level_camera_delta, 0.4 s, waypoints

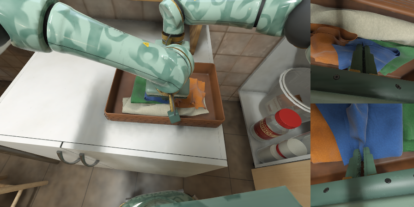R 51 410 362, -2 97 -23, -100 0 9, 8. L 36 401 259, 3 95 31, -100 0 9, 3. Base. Head -8 60. Camera 440, 0 87 50, 100 0 0

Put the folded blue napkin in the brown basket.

R500502500500500500498 L500503500500500500501 B500500500
